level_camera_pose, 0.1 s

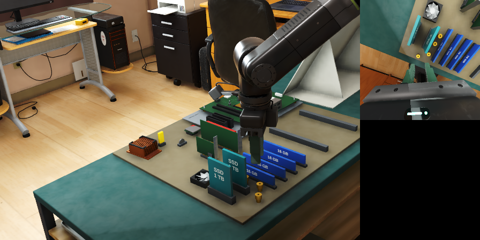R 120 540 920, 0 100 0, 31 0 95, 27. Base. Camera 670, -4 43 90, 100 10 0
R530635480500600500531500595027 B500500500

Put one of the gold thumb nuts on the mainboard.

R529644478500600500530500595026
